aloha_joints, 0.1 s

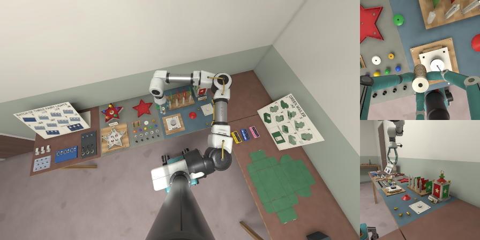R joints 102 27 -100 96 -81 84 24, 484 -7 279, 1 1 -100, -72 -70 -2, 22, tips 0 -16 199, 16 9 199, -15 9 199. Torso joints 423. Base. Camera 39 -20 1142, 34 -10 -93, -28 -96 0
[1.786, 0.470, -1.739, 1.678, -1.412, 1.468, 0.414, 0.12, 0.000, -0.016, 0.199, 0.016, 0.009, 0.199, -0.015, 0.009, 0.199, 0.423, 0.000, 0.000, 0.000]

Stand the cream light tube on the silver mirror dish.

[1.847, 0.597, -1.709, 1.823, -1.365, 1.526, 0.434, 0.04, 0.000, -0.006, 0.196, 0.002, 0.001, 0.194, -0.001, 0.000, 0.194, 0.423, 0.000, 0.000, 0.000]
